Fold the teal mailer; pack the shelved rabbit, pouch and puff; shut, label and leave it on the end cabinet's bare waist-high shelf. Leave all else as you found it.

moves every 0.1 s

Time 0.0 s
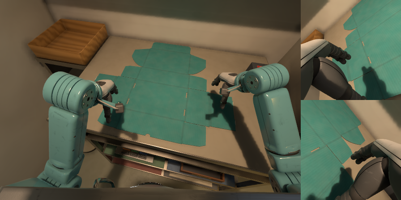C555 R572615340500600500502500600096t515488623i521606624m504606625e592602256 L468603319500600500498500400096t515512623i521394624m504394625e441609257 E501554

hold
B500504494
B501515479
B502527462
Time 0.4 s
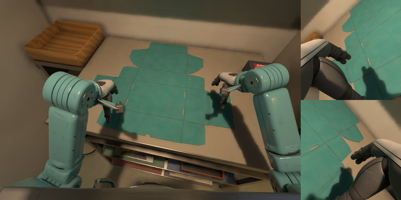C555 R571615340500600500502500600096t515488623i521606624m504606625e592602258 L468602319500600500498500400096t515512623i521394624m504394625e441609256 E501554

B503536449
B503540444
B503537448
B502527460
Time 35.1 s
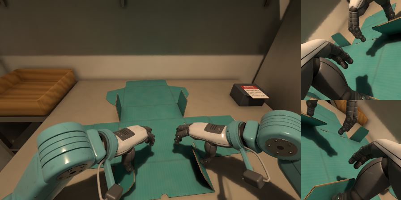C536 R533591314483598514424478562073t516503625i521591625m504591625e604596261 L493588309515597517439522424072t515497625i521409625m504409625e423599274 E500536

R527470500501485502500 L462474498502517498500
R529475502502485503500 L454485499502515498500
R533483508501487502500 L449495504501514499500
R536492514500488501500 L446500509500513500500
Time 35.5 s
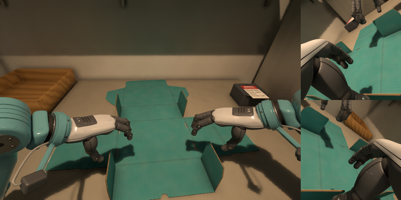C536 R546580316477597511414474544073t515503624i521591625m504591625e611589262 L475580309521596516423526441073t515497625i521409625m504409625e405595268 E500536

R539498519500489500500 L445503513499512500500
R541501522500490500500 L446504515499511500500e474493479
R541503522500491500500 L449508519500509501500e484494485
R540504522500491499500 L453512524500508501500e489494492
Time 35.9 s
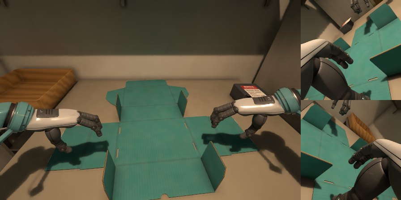C536 R563580324475596508408473530073t515503624i521591625m504591625e614584263 L452582315524596512415526454073t515497625i521409625m504409625e393592258 E500536

R538507522500493499500 L456516528500506501500e493494498
R536512523500496499500 L457519532500504501500
R532519524500500499500 L459520533500504501500
R528525524500504499500 L459520533500504501500
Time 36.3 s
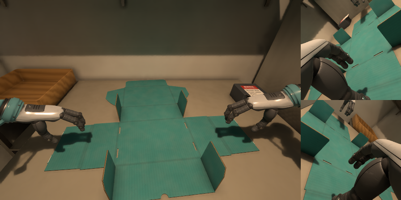C536 R578585334474596506407474524073t515503624i521591625m504591625e614580268 L434589328524597509412526461073t515497625i521409625m504409625e391589260 E500536

R525529523500506500500 L459520533500504501500
R523529522501506500500 L460519532500504501500
R519523518501505499500 L468516527
R513515512500504499500 L477512520501502501500
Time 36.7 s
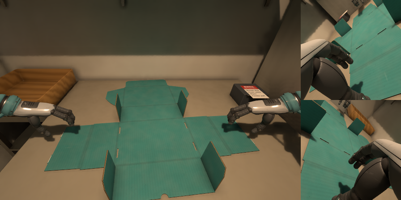C536 R588596343475596508409473531073t515503624i521591625m504591625e613579269 L418597341525597508410526466073t515497625i521409625m504409625e392583268 E500536

R506508506 L487506510
L496502503
R500500500
hold
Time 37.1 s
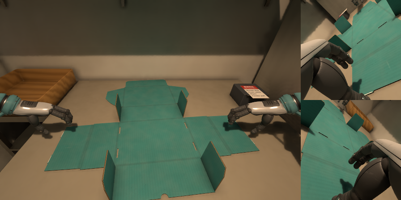C536 R589599345475597508409474533073t515503624i521591625m504591625e612579270 L415599344524597508409526467073t515497625i521409625m504409625e392581270 E500536

B500498501
B501490508
B502476519
B503464528
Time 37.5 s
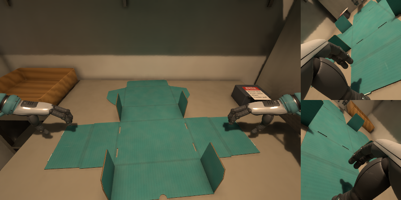C536 R590598345476597508409474533073t515503624i521591625m504591625e614579272 L415599344524597508409526467073t515497625i521409625m504409625e394581269 E500536

B503460530
B502467525
B501482514
hold
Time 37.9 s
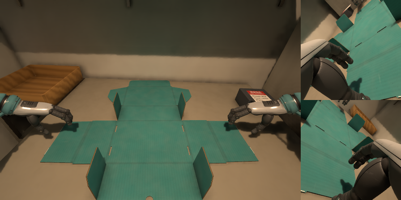C536 R589599345475597508409474533073t515503624i521591625m504591625e611579270 L414598343524597508409525467073t515497625i521409625m504409625e392581270 E500536

hold
hold
hold
hold
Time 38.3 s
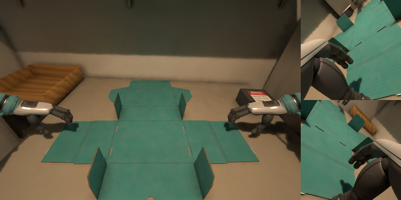C536 R589598345475597508409474533073t515503624i521591625m504591625e612579270 L415599344524597508409526467073t515497625i521409625m504409625e392581270 E500536

hold
R499509500 L501509500
R497519500 L502519500
R496524500 L503524500
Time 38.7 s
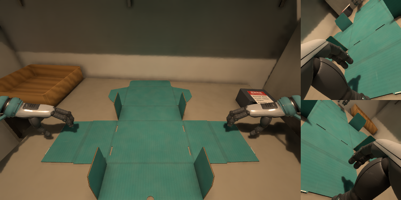C536 R589602345475597508409474533073t515503624i521591625m504591625e612581270 L415602344524597508409526467073t515497625i521409625m504409625e393582269 E500536

R496521500 L503522500
R492513499 L507513499
R488506500 L512507499
R484506501 L516506501
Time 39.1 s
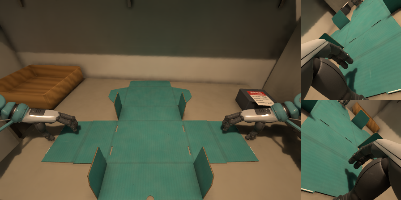C536 R586607345476597509409475533075t514501624i521591625m504591625e610583269 L417607344523597509409525467076t513501624i521409625m504409625e394585269 E500536

R485505501t502502501 L515506501t503496500
L510505500t503494500
R495503500t503504501 L505504500t504491501
R496498500499500501500t504507501 L504498501499500499500t504492501
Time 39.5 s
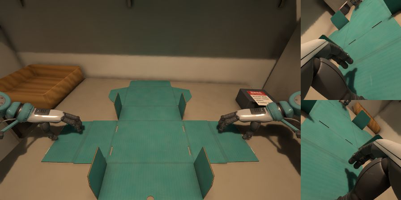C536 R583607345477597508409475533078t512498624i521591625m504591625e610584269 L421607344522597508409524467077t513501624i521409625m504409625e395586268 E500536

R495491500499500500500t505508501 L505491501499500500500t504491501
R494484501499500499500t505509501 L508483500499500501500t505490501
R491479500499500498500t505511501 L510479500499500502500t505489501
R488478500499500497500t506512501 L512479500499500503500t505487501
